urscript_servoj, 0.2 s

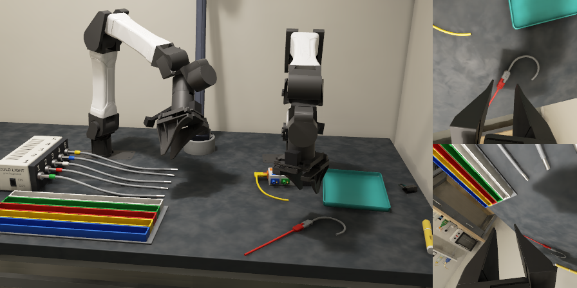R joints 58 6 105 39 124 -10, 339 -45 126, 69 4 -72, -63 54 -56, 32. L joints 5 30 74 74 92 -27, 432 293 88, 3 4 -100, 53 84 5, 38. Camera 1440 141 575, -93 -6 -36, -6 100 0
servoj([1.0108, 0.1126, 1.8410, 0.6800, 2.1644, -0.1690]) # right
rq_move(147) # right
servoj([0.0924, 0.5239, 1.2928, 1.2994, 1.6129, -0.4721]) # left
rq_move(126) # left

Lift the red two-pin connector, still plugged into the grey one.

servoj([1.0943, 0.1373, 1.8687, 0.5601, 2.2247, -0.2723]) # right
servoj([0.1102, 0.5872, 1.2260, 1.2987, 1.6129, -0.5250]) # left
